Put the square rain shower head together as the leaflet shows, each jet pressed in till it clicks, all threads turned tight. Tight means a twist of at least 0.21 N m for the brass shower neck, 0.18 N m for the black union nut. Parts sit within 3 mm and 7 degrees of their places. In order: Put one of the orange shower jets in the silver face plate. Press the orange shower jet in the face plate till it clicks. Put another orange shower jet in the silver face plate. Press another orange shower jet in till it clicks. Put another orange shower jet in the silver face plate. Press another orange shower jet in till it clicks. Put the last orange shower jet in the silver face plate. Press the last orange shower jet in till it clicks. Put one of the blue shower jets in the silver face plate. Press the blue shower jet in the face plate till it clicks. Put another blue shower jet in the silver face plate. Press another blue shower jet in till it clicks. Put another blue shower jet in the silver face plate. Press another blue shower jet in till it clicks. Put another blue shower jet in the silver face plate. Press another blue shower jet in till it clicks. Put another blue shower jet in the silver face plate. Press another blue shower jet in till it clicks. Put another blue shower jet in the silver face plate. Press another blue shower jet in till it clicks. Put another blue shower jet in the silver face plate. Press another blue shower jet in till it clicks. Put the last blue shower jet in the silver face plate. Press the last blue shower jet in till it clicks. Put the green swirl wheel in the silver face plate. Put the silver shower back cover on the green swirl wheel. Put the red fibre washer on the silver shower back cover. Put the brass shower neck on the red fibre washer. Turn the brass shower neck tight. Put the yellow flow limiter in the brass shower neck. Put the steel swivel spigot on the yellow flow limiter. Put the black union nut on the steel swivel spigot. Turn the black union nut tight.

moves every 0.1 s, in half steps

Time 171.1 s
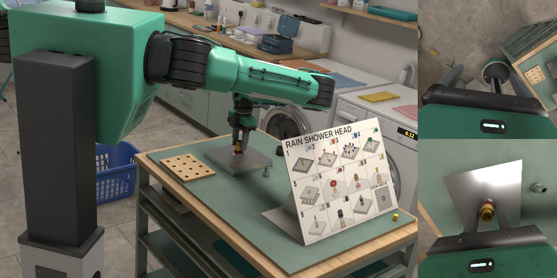C525 R542696663500600500566499425040e583612585 L398614711500600501597500474110e319571660

R500498498500388500500
R500498498500388500500
R500498498500388500500
R500498498500388500500e498488511
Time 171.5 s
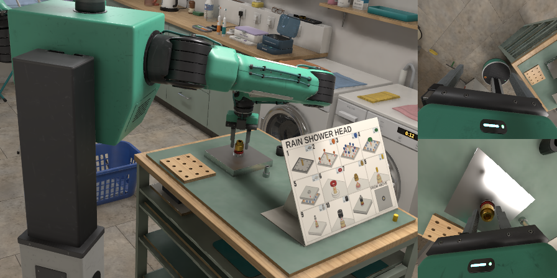C525 R542696663500600499600500497040e583610586 L398614711500600501597500474110e319571660

R500498498500386500500
R498498498500386500500
R498498498500388500500
R500498498500388502500
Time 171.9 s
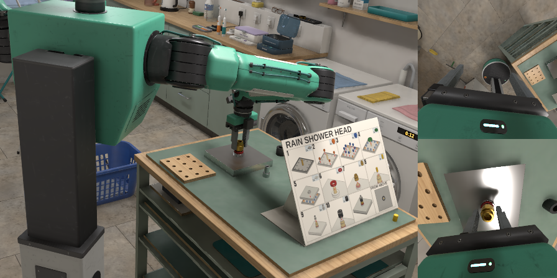C525 R541696663501600499570500571040e583607587 L398614711500600501597500474110e319571660

R500498498500386502500e498490509
R502498498500388500500
R500498498502388500500
R498498498500386500500
